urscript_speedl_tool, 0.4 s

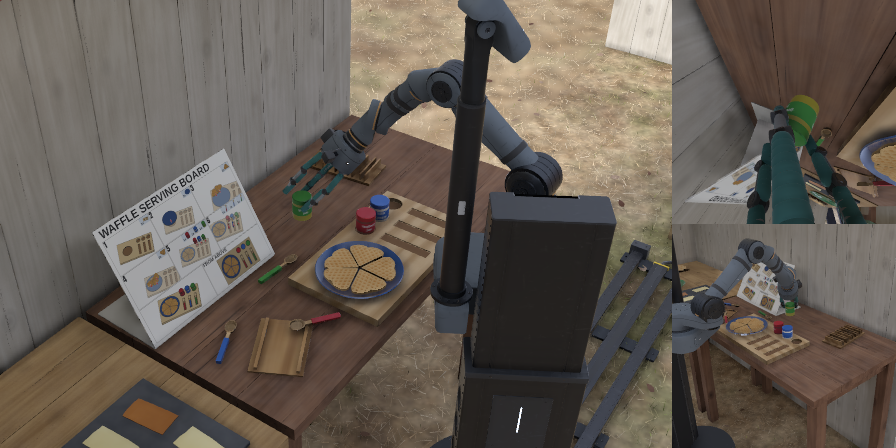R -90 1355 1891, -68 72 -12, 71 69 13, 59. Base. Camera 1468, 0 61 79, 100 0 0

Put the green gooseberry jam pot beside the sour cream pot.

speedl(in_tool([0.107, 0.038, -0.201, 0.00, 0.00, 0.00]), a=5)
rq_move(144)
set_base([0.000, 0.000, 0.000])
